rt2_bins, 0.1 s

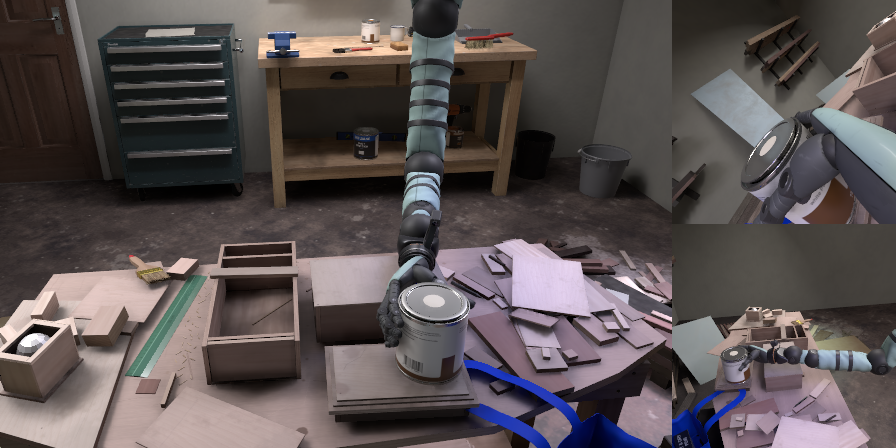R 742 27 132, 79 59 -16, 60 -80 0, 96, tips 15 -20 120, 27 115 119, 5 116 120, -17 115 116, -42 110 97. Base. Camera 1453 -13 662, -87 -14 -47, -16 99 -1

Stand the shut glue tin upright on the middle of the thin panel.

0 128 128 128 128 128 128 1 128 128 128 128 124 129 128 127 128 129 126 129 129 126 129 128 128 128
